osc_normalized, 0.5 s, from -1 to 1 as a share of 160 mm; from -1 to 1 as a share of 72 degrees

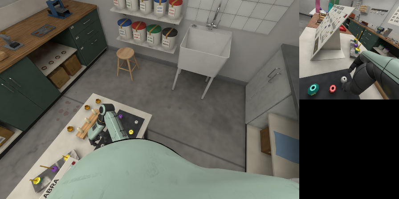R 449 198 62, -26 -3 -96, -14 99 0, 23, tips 19 27 149, 19 86 151, 8 52 89, -13 49 79. Base. Camera 98 -23 953, 53 -18 -83, -32 -95 0

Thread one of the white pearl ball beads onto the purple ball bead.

[-0.029, 0.023, -0.237, 0.000, 0.000, 0.000, 0.61, 0.000, 0.000, 0.000, 0.000, 0.000, 0.000, 0.000, 0.000, 0.000, 0.000, 0.000, 0.000, 0.000, 0.000, 0.000]
